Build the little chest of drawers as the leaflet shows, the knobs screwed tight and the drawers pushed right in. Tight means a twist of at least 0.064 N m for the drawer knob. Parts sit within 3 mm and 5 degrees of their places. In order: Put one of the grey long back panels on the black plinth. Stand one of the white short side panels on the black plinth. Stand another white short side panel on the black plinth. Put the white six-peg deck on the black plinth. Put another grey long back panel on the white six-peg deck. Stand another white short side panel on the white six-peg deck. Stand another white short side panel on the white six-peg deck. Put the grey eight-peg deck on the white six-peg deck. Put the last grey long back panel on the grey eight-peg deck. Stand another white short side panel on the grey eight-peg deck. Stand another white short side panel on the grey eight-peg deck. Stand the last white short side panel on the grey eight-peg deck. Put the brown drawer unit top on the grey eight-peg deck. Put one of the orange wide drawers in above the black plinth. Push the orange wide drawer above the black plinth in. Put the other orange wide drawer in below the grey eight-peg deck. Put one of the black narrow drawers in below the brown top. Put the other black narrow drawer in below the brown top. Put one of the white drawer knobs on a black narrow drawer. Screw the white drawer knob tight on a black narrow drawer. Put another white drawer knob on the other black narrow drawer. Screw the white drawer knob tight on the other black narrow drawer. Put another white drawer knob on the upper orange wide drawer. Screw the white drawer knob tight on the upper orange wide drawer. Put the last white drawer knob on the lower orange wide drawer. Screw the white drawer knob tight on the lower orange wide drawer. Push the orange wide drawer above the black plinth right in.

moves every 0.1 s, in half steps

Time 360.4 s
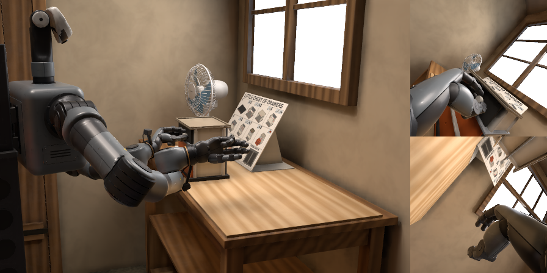C512 R528574572591488460539485591050t517514624i527580625m506580625r487540567e459569483 L479579646594502534532526409015t517469624i525437625m506438625r487460567e376607658

Lt500501500i499506500m500501500
hold
Lt500494499i500502499m500503499
Lt500489497i500503498m500506498r500500497
Lt500491498i500502499m500504499
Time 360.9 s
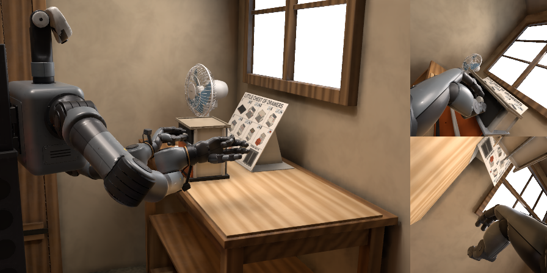C512 R528574572591488460539485591050t517514624i527580625m506580625r487540567e459569483 L479579646594502534532526409011t517469624i525442625m506440625r487460566e376607658

Lt501492498i500503499m500504498r500500497
L500500500515500505500r500500497
L500500500540500513500t501492498i500504499m500505498r500500497
L502500500569500523500r500500497
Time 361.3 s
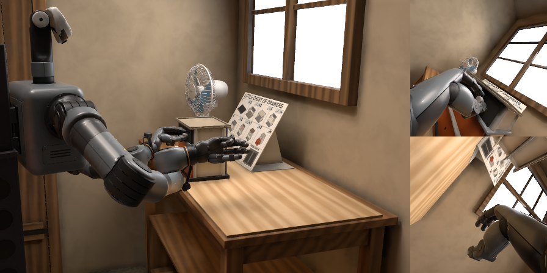C512 R528574571591488460539485591050t517514624i527580625m506580625r487540567e459569483 L479579646594502534530540414011t518468624i525441625m506441625r487460561e376606661

L502500500593502533500r500500497e488450583
L500500500605502535500t500490497i500504498
L500500500609502536500t500489497m500505498r500499498
L500502498611502537500e478412589
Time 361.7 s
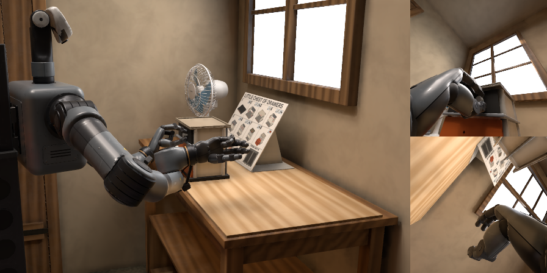C512 R528574572591488460538485591050t517514624i527580625m506580625r487540567e459569483 L480579646594501534511593466010t518468624i525442624m506441625r487459558e372593679

L500502498609502536500i500505499r500499499
L500500500611502537500r500499499
L500500502611502537500e470390563
L500500502610502538500
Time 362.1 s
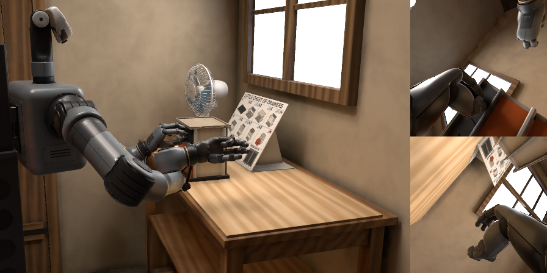C512 R528574572591488460539485591050t517514624i527580625m506580625r487540567e459569483 L480579646594500534484588545010t518468624i524442625m506441625r487458557e367572695

L500500500610500538500
L500500500608500538500e476402527
L500500502606502538500
L498498500597502535500e494416511
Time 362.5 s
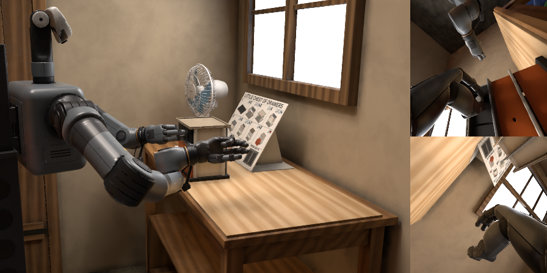C512 R528574572591488460539485591050t517514624i527580625m506580625r487540567e459569483 L481579646594499534467521592010t518468624i524442625m506441625r487458557e361552702

L498498500587502531500
L500498498580502528500e531398497
L500498498576502525500
L500498502578500525500e550384476
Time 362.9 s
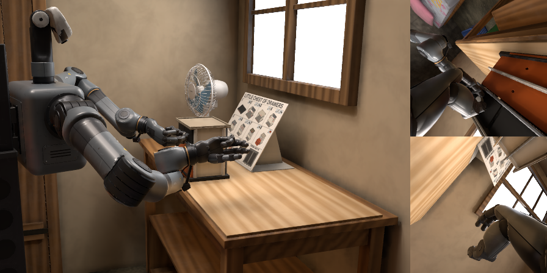C512 R528574572591488460539485591050t517514624i527580625m506580625r487540567e459570483 L481578645595499532470457585010t518468624i524442625m506441625r487458557e367530701

L500498502582498528500e556398467
L500500500588498529500e567406455
L500502498595500533500
L500502498603500537500e604380392
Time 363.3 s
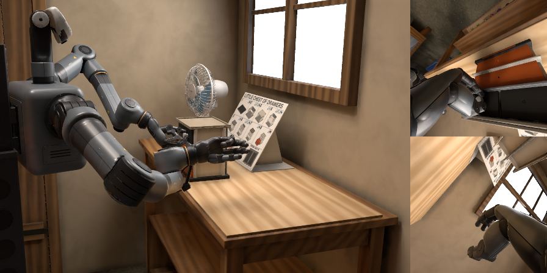C512 R527574572591488460539485591050t517514624i527580625m506580625r487540567e459570483 L481578645595499531486409540010t518468624i524442625m506441625r487458557e381508691

L500500498609498536500
L500500498613498537500
L500500500613498537500
L500500500611498537500
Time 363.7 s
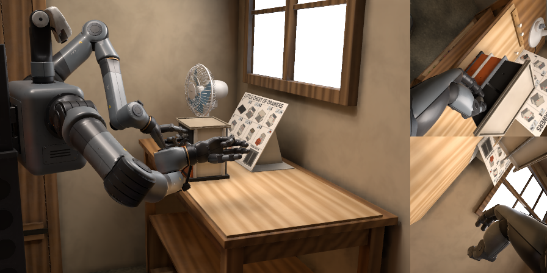C512 R527574571591488459539485591050t517514624i527580625m506580625r487540567e459570483 L481578644596500530509405470010t518468624i524442625m506441625r487458557e402489659

L502502498603498535500
L501502496584498529500e556524394
L501504496559500519500t499489497r500499499e539534453
L501504496529500508500
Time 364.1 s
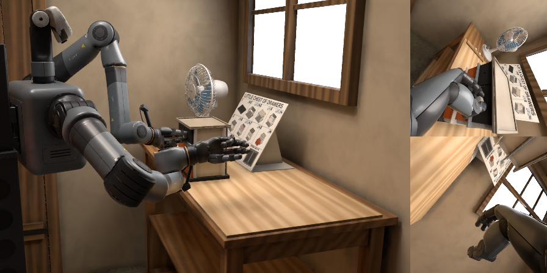C512 R528574571591488459539485591050t517514624i527580625m506580625r487540567e459569483 L481578644595502530528454415010t518468624i524442625m506441625r486458557e414491637

hold
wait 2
Lt499493498i500503499m500504498
Lt500498500i500501500m500501500
Lt500501500i500499500m500499500
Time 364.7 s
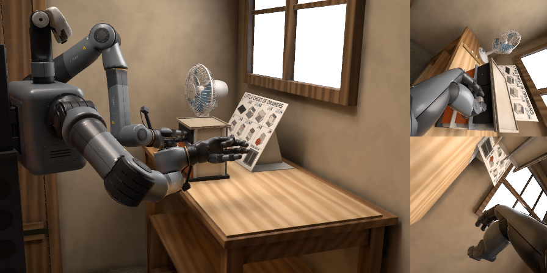C512 R527574572591488460539485591050t517514624i527580625m506580625r487540567e459569483 L481578644595501531529458414012t518469624i525442625m506441625r486457556e414492637

Lt500501500i500498500m500498500
L501504496t500502500i500498500m500498500
Lt500502500i500498500m500497500
Lt500506500i501492500m500493500r500501503
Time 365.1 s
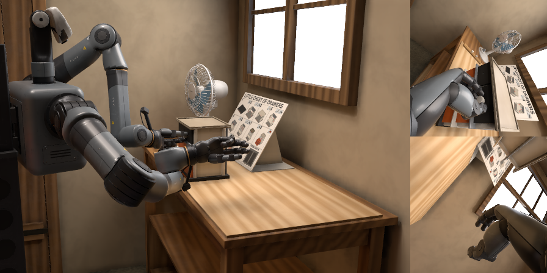C512 R528574572591488460539485591050t517514624i527580625m506580625r487540567e459569483 L481579644595501531528457414017t518472624i525438625m506438625r486457556e415493637

Lt499504499i501492499r500501505
Lt499501500i500495500m500494500r500501505
Li500499500m500495500r500501505
Lt500499500i500501500r500501505
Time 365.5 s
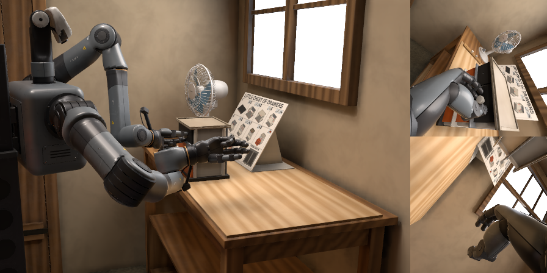C512 R527574571591488460539485591050t517514624i527580625m506580625r487540567e459569483 L481578644595501531528457414025t517474624i525432625m506434624r487459563e415493637

Lm500496501r500501504
L496502499494500499500r500501503
L490502498477500493500
L486500497454500484500m500497501
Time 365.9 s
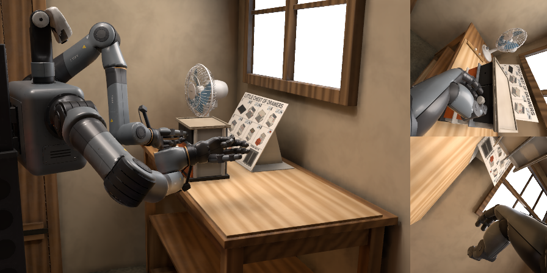C512 R528574571591488460539485591050t517514624i527580625m506580625r487540567e459569483 L480578643595501530526447420025t517474624i525433625m506432624r487460567e414492639

L486502497429500476500m500497501
L492498498412500471500m500501500
L496500499406500469500m500502500
L498500500404500469500m500503500
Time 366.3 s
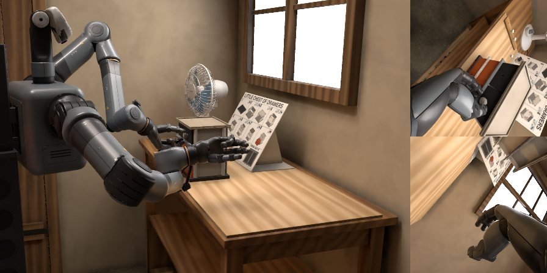C512 R528574572591488460538485591050t517514624i527580625m506580625r487540567e459569483 L478578643595500531510405469025t517474624i525433625m506432625r487460567e402490662

L500498502406500469500
L500498502412500471500
L500500502430502474500
L500500502450502483500
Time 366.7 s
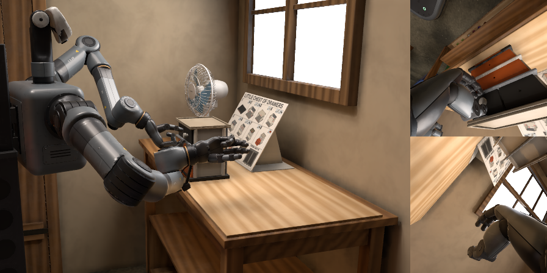C512 R527574572591488460538485591050t517514624i527580625m506580625r487540567e459569483 L478578644595500532491404526024t517474624i525433625m506433625r487460567e385503686

L500500502477502491500
L500500502495500497500
L500500500
hold
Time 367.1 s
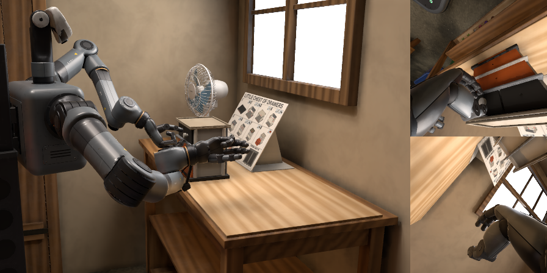C512 R528574571591488460539485591050t517514624i527580625m506580625r487540567e459569483 L478578644595499532488406532024t517474624i525433625m506433625r487460567e382507690

Le501492496
Le508476483
Le510458472
Le512452466
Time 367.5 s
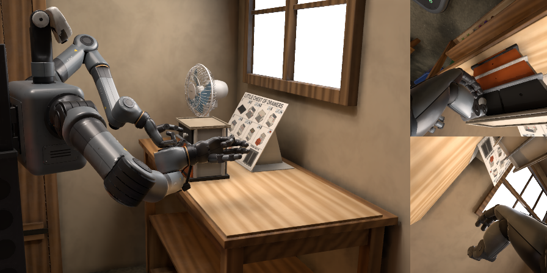C512 R528574572591488460539485591050t517514624i527580625m506580625r487540567e459569483 L478578644595499532488406532024t517474624i525433625m506433625r487460567e383502687

Le512452462
L500500502e510460465
Le504478480
hold
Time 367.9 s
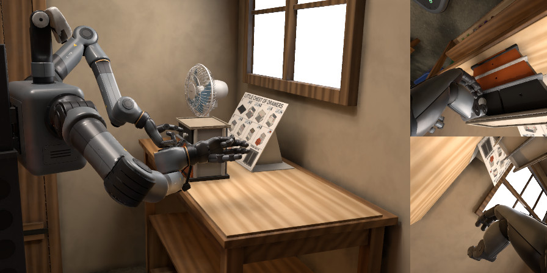C512 R528574571591488460539485591050t517514624i527580625m506580625r487540567e459570483 L478578644595499532488406532024t517474624i525433625m506433625r487460567e385494680

hold
L500500500477500493500
L500500498454500484500
L500500502435500478500e440596579
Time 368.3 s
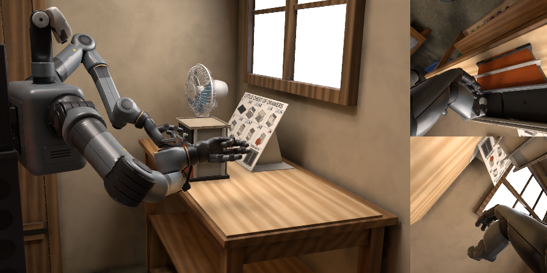C512 R528574571591488460538485591050t517514624i527580625m506580625r487540567e459569483 L478578644595499532481417552024t517474624i525433625m506433625r487460567e380501687

L500500502424500475500
L500502502420500472500e429632564
L500502502421500470500
L500502502420500472500e443626528
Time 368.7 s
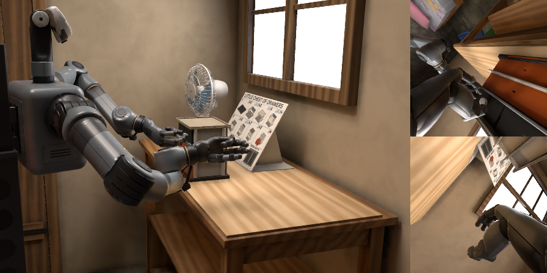C512 R528574572591488460538485591050t517514624i527580625m506580625r487540567e459569483 L478578644594500534468465588024t517474624i525433625m506433625r487460567e367527701

L499502506418500472500e454614514
Re500502500 L500502502417502469500e479588504
L500502500411500468500
L501500496401500464500e520576492
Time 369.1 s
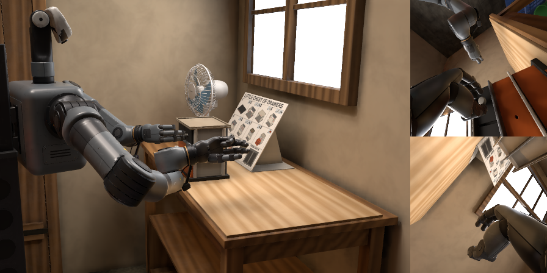C512 R528574572591488460538485591050t517514624i527580625m506580625r487540567e459569483 L478579645594501534468533589024t517474624i525433625m506433625r487460567e361547702

L500500498396500463500
L500498498396500463500
L500498498396500463500
L498498500394498462500e535606454
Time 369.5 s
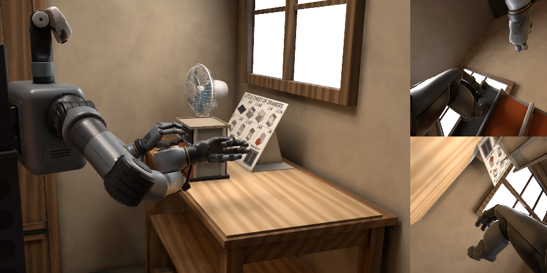C512 R528574572591488460539485591050t517514624i527580625m506580625r487540567e459569483 L478578645594501533486592537024t517474624i525433625m506433625r487460567e367568697

L498498500394498462500
L500500500395498465500
L500500502395496465500e527594424
L498498502393496464500
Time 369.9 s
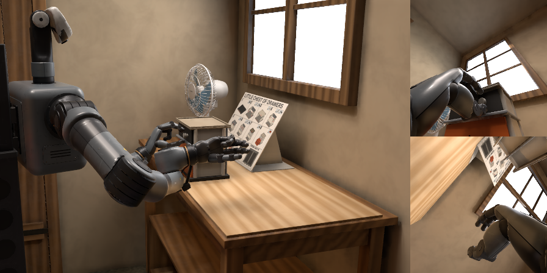C512 R528574572591488460539485591050t517514624i527580625m506580625r487540567e459569483 L477578645594501533513591461024t517474624i525433625m506433625r487460567e373588684

L500500502393496464500
L500500502393498464500e517568412
L505500503410498470500
L511502505431498479500e509540430
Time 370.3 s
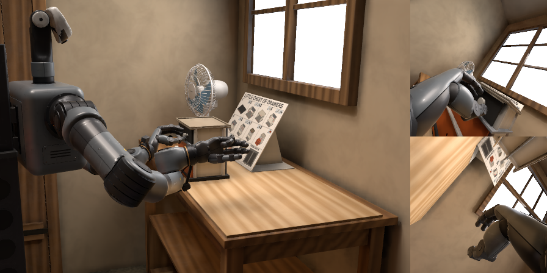C512 R528574571591488460539485591050t517514624i527580625m506580625r487540567e459570483 L478579645594501533529545415024t517474624i525433625m506433625r487460567e377603666

L513502507457498489500e504526452
L509500506
hold
L502500500500500500500
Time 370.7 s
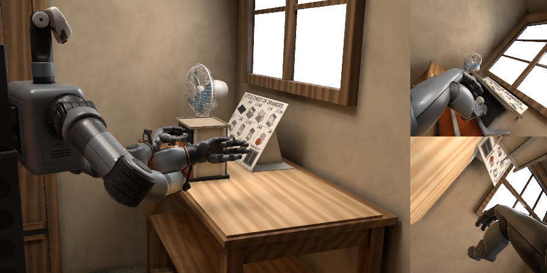C512 R528574572591488460539485591050t517514624i527580625m506580625r487540567e459570483 L480579646594502534532526409024t517474624i525433625m506433625r487460567e378606660

hold
hold
Lt500499500i500501500m500502500
Lt500495500i500505500m500506500
hold
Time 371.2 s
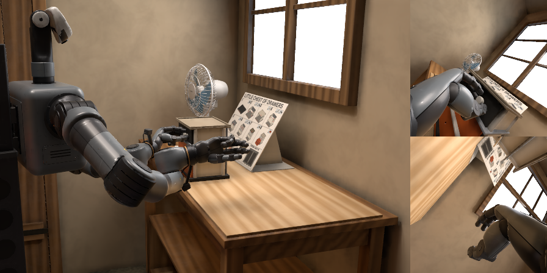C512 R528574572591488460539485591050t517514624i527580625m506580625r487540567e459570483 L480579646594502533532526409021t517472624i525434625m506436625r487460567e378606660

Lt500495500i500505500m500506500
Lt500495500i500505500m500506500
Lt500501500i500505500m500501500
Lt500501500i499505500m500500499
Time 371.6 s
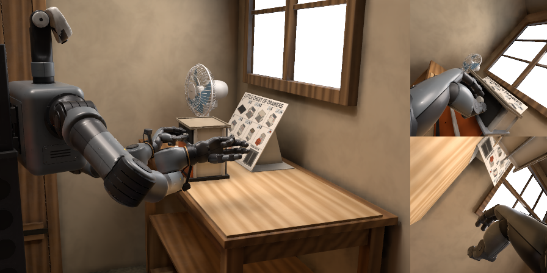C512 R528574572591488460539485591050t517514624i527580625m506580625r487540567e459570483 L480579646594502533532526409013t517470624i525440625m506440626r487460567e378606660

Lt500496499i500501499m500503498
Lt500491498i500502499m500505498r500500499
Lt501488497m500506498r500500497
Lt501490498i500503499
L500500500515500505500i500504499r500500497
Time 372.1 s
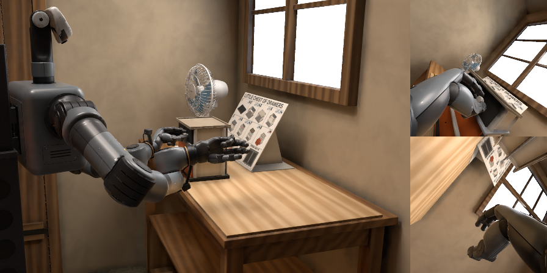C512 R528574572591488460539485591050t517514624i527580625m506580625r487540567e459570483 L480579646594502533532526409011t517468624i525441625m506441625r487460564e378606660

L500500500540500513500m500506498r500500497
L500500500569500521500t500491497r500500497
L500500500592500530500r500500497e490446582
L500500500605502535500t500489497i500505498r500500497
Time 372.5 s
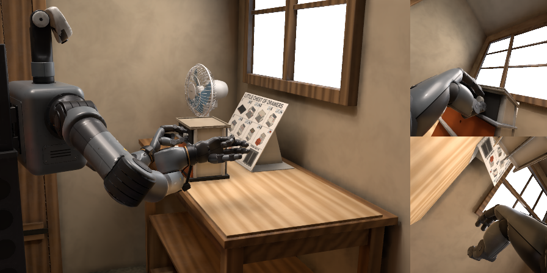C512 R528574572591488460539485591050t517514624i527580625m506580625r487540567e459569483 L480579646594502534521577439010t517468624i525441625m506441625r487460560e377599671

L500500500609502536500t500488497m500506498
L500502500611502537500r500499498e477414585
L500500500609502536500m500506497
L500500500610502538500r500499499
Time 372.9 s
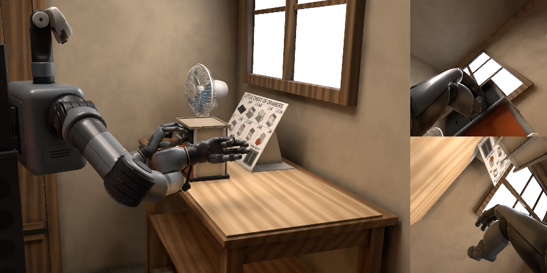C512 R528574572591488460539485591050t517514624i527580625m506580625r487540567e459570483 L480579646594500534494599516010t517468624i525441624m506442625r487459558e372581689

L500500500608502538500r500499499e471390559
L500500500609502536500
L500500500611502537500
L500500500608502538500e472400525
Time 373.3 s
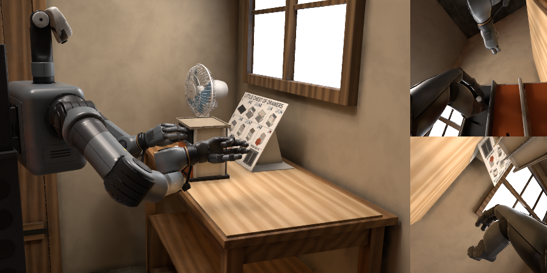C512 R528574572591488460539485591050t517514624i527580625m506580625r487540567e459570483 L481579646594499534471550581010t517468624i525441624m506442625r487458557e365559700

L500500502608500538500
L500500500599502536500e488420510
L498498498587502531500
L498498498580502528500e528406494
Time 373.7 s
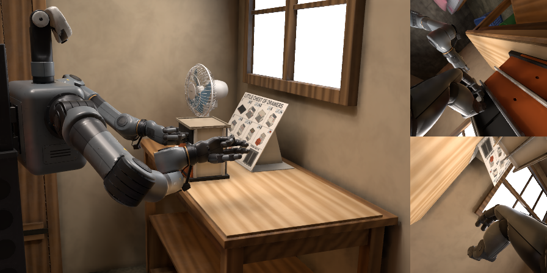C512 R527574572591488460539485591050t517514624i527580625m506580625r487540567e459569483 L481579646594499533468478592010t517468624i525441624m506441625r487458557e363541702

L500498498576502527500
L502498502576500525500e548386476
L502498500580498526500e557400465
L500498500588498529500e565412457
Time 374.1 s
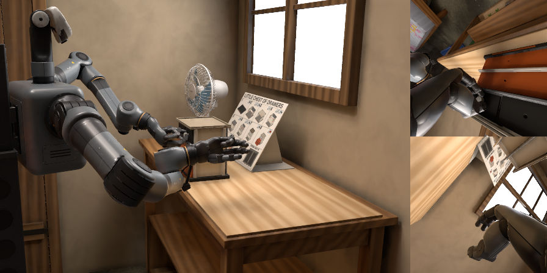C512 R527574572591488460539485591050t517514624i527580625m506580625r487540567e459570483 L481578645595498532478425562010t517468624i525441624m506441625r487458557e373518697

L500502498597500534500e582400434
L500502498604500537500
L500500498610498538500
L500502498611498537500
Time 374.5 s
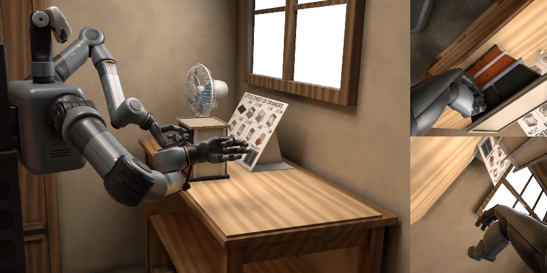C512 R527574572591488459539485591050t517514624i527580625m506580625r487540567e459570483 L481578645595500530500400500010t517468624i525441624m506442625r487458557e392495677

L500502498611498537500
L500502500611498537500
L500502498605498535500
L501502496582498528500e553526399
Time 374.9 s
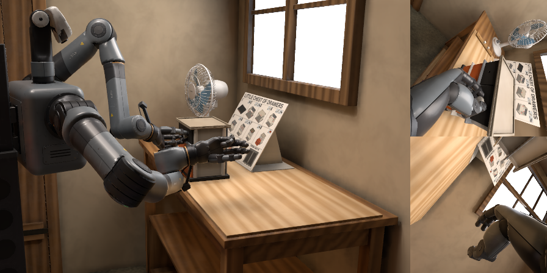C512 R528574571591488459539485591050t517514624i527580625m506580625r487540567e459570483 L481578644595501530525441423010t517468624i525441624m506442624r487458557e410488643

L501504496555500518500e538536459
L501504496529500508500
hold
L499504496500500500500
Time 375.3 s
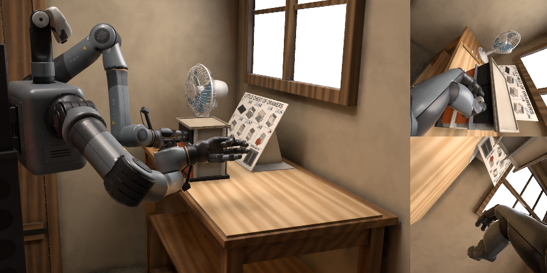C512 R528574572591488460539485591050t517514624i527580625m506580625r487540567e459569483 L481578644595501531528458414010t517468624i525441624m506442624r487458557e415493637

hold
Lt499492498i500503499m500504499r500499500
Lt500498500i500501500m500501500r500499500
Lt500501500i500499500m500499500r500501500
Lt500501500i500498500m500498500r500501500
Lt500502500i500498500
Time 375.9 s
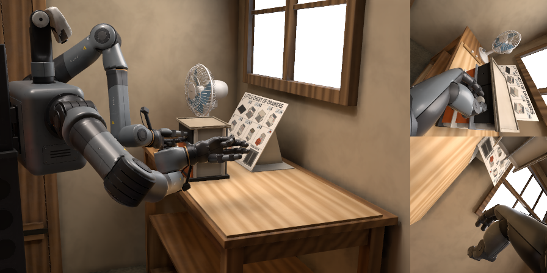C512 R528574572591488460539485591050t517514624i527580625m506580625r487540567e459569483 L481578644595502531528458414014t518470624i525440625m506441625r487458557e415493637

Lt500502500i500498500m500497500
Lt500505500i501494500m500493500r500500502
Lt499503499r500501505
Lm500494500r500502506
